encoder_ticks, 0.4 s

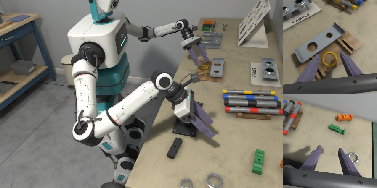R joints 29 63 -11 115 -123 84 28, 539 -400 983, 63 -1 -78, -2 -100 0, 55. L joints 28 50 -19 106 -113 72 -13, 551 254 895, 49 -41 -76, -64 -77 0, 66. Torso joints 341. Base. Camera 455 -1020 1584, -19 79 -58, 98 17 -10
2377,2767,1925,3351,643,2998,2363,55,2365,2612,1828,3256,762,2873,1902,66,341,0,0,2048

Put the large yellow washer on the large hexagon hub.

2377,2767,1925,3351,643,2998,2363,55,2361,2593,1811,3235,740,2851,1893,66,341,0,0,2048
